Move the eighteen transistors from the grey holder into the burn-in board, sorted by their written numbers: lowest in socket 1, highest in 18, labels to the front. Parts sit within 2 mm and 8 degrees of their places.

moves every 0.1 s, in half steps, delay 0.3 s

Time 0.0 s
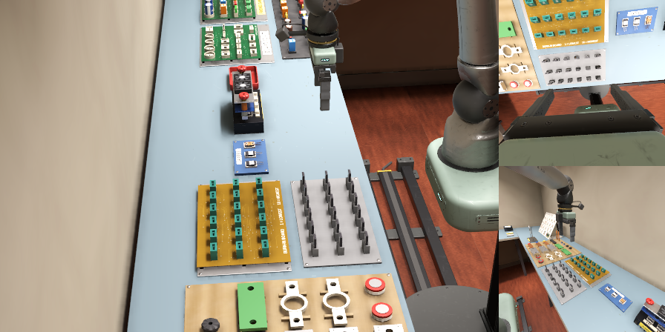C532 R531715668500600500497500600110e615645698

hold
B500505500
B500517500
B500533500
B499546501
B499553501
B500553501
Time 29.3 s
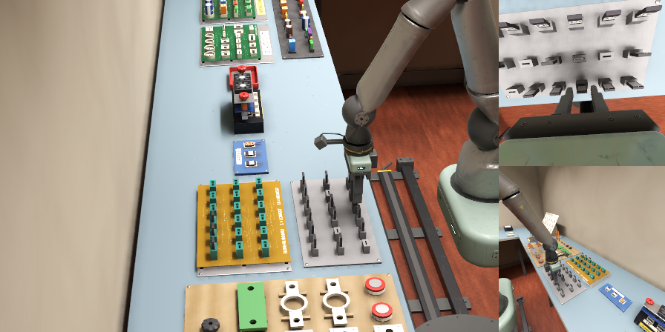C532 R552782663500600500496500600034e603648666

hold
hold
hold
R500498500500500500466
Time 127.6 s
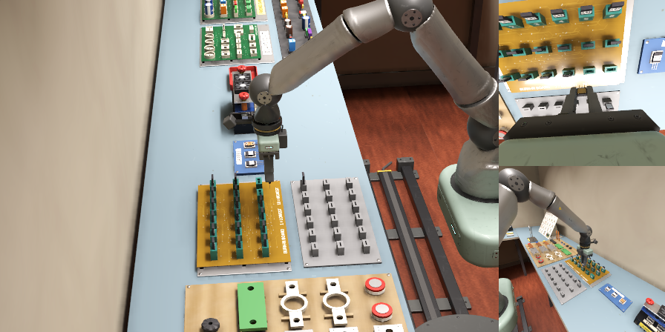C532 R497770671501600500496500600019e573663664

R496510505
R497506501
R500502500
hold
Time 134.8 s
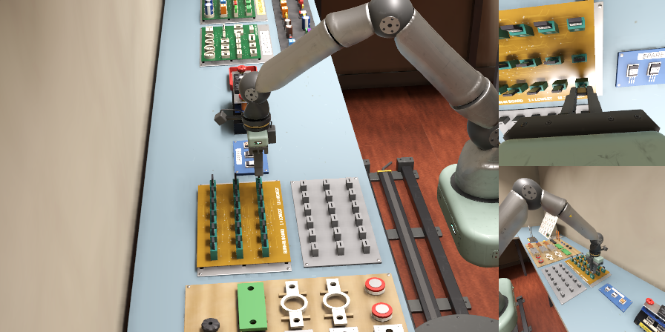C532 R494777687500600500496500600019e567668670

R500508500
R500504500
hold
hold
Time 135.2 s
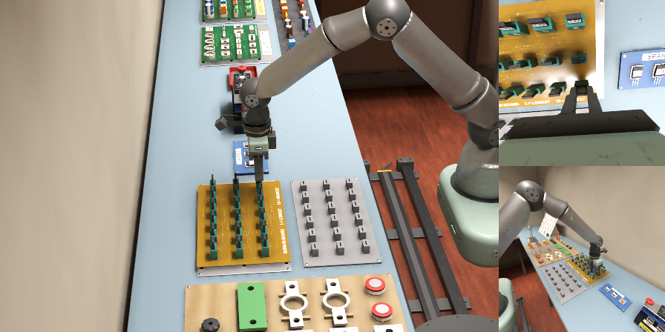C532 R494780687500600500496500600019e566669670

R500500500500500500515
hold
hold
hold
R500490500
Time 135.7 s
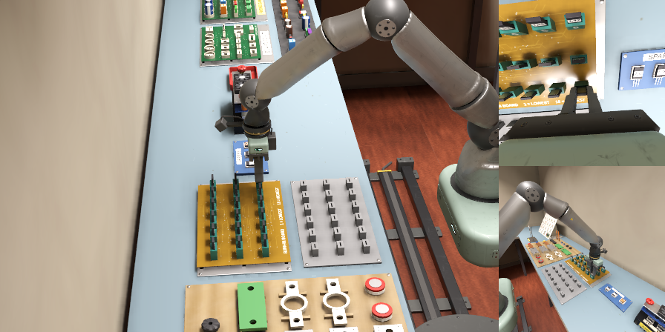C532 R494781687500600500496500600030e565670670

R500476500
R499462497
R501454492501500503500
R503444482500500506500
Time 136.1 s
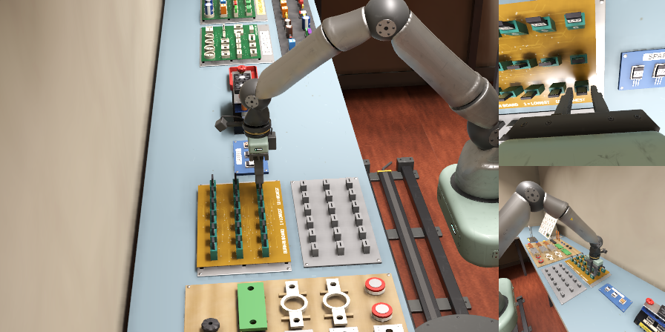C532 R494779687500600500496500600034e567669670

R505436470498500510500
R505434459499500513500
R507436449501500515500
R506440445500500517500
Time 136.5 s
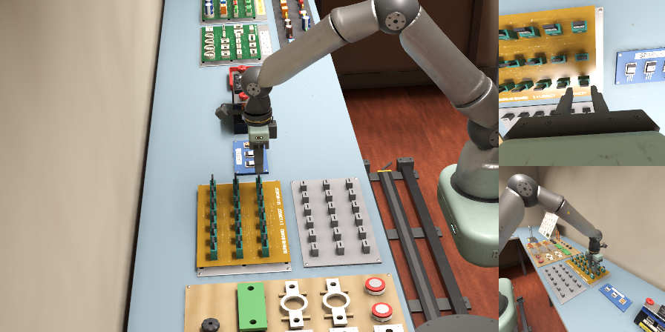C532 R494768684497600500496500600034e574662668

R507446443499500519500
R507450438498500521500
R507450436498500521500
R506454440499500519500
